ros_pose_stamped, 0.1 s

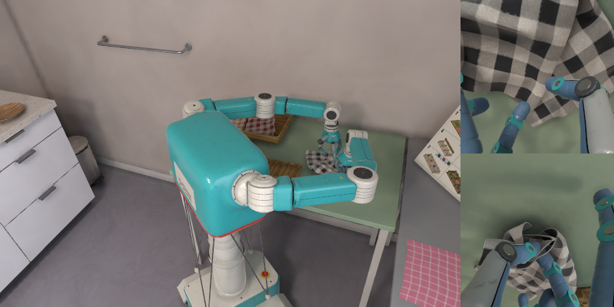R 550 -123 45, 6 25 -96, -84 53 9, 0, tips 0 -4 122, 76 0 122, 0 6 121, -75 0 122. L 570 -9 53, -2 -9 -100, -89 45 -2, 28, tips 0 21 123, 96 0 109, 0 -20 123, -96 0 109. Base. Camera -340 -948 1095, 31 72 -62, 88 -46 -9
right_pose: {position: {x: 0.5496, y: -0.1228, z: 0.0454}, orientation: {x: -0.472, y: 0.871, z: 0.098, w: 0.089}}
right_gripper: {position: 0.0000}
right_thumb: {thumb_x: 0.0000, thumb_y: -0.0039, thumb_z: 0.1220}
right_index: {index_x: 0.0756, index_y: 0.0000, index_z: 0.1218}
right_middle: {middle_x: 0.0000, middle_y: 0.0063, middle_z: 0.1206}
right_ring: {ring_x: -0.0753, ring_y: 0.0000, ring_z: 0.1222}
left_pose: {position: {x: 0.5703, y: -0.0091, z: 0.0529}, orientation: {x: 0.525, y: -0.850, z: 0.032, w: 0.031}}
left_gripper: {position: 0.0275}
left_thumb: {thumb_x: 0.0000, thumb_y: 0.0206, thumb_z: 0.1227}
left_index: {index_x: 0.0959, index_y: 0.0000, index_z: 0.1086}
left_middle: {middle_x: 0.0000, middle_y: -0.0203, middle_z: 0.1233}
left_ring: {ring_x: -0.0960, ring_y: 0.0000, ring_z: 0.1086}
base: {forward: 0.0000, left: 0.0000, turn_left: 0.000}

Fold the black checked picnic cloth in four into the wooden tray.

right_thumb: {thumb_x: 0.0000, thumb_y: 0.0122, thumb_z: 0.1106}
right_index: {index_x: 0.0750, index_y: 0.0000, index_z: 0.1214}
right_middle: {middle_x: 0.0000, middle_y: -0.0137, middle_z: 0.1066}
right_ring: {ring_x: -0.0752, ring_y: 0.0000, ring_z: 0.1223}
left_pose: {position: {x: 0.5708, y: -0.0100, z: 0.0479}, orientation: {x: 0.521, y: -0.853, z: 0.025, w: 0.024}}
left_gripper: {position: 0.0290}
left_thumb: {thumb_x: 0.0000, thumb_y: 0.0210, thumb_z: 0.1231}
left_index: {index_x: 0.0957, index_y: 0.0000, index_z: 0.1085}
left_middle: {middle_x: 0.0000, middle_y: -0.0211, middle_z: 0.1234}
left_ring: {ring_x: -0.0957, ring_y: 0.0000, ring_z: 0.1086}
base: {forward: -0.0002, left: 0.0000, turn_left: 0.000}
